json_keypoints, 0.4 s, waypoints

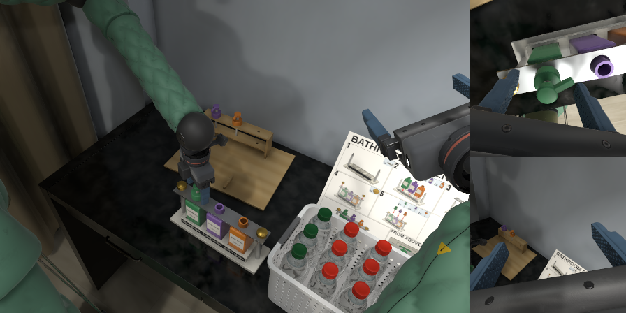R 582 -510 630, 71 67 -21, 68 -59 43, 110. L 543 -122 158, 0 1 -100, -31 -95 -1, 73. Base. Camera 129 -574 896, 55 44 -71, 66 -75 5
{"right": {"points": [496.2, -590.6, 655.3, 537.2, -471.9, 601.8, 626.0, -548.4, 658.0]}, "left": {"points": [542.3, -123.1, 277.9, 528.2, -166.1, 157.5, 557.3, -78.2, 158.3]}, "base": [0.0, 0.0, 0.000]}

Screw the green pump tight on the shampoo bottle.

{"right": {"points": [496.4, -591.0, 655.1, 537.3, -472.4, 601.6, 626.1, -548.8, 657.8]}, "left": {"points": [543.3, -123.2, 271.2, 570.7, -160.0, 151.1, 515.7, -85.5, 151.4]}}
